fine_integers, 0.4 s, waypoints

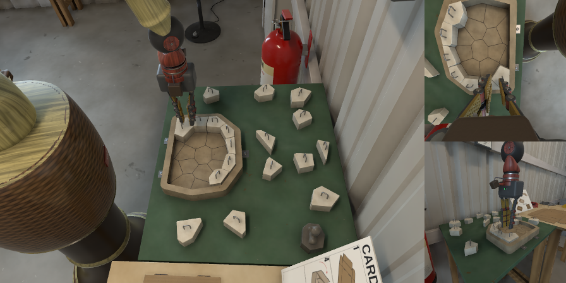R 445 64 95, 0 0 -100, -96 29 0, 18. Base. Camera 436 -567 780, 7 60 -80, 97 -23 -9
44529,6381,9465,-18734,25153,-4,1797,0,0,0

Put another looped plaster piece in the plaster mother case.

59525,-1206,9411,-19509,24479,-387,1800,-5,1,2
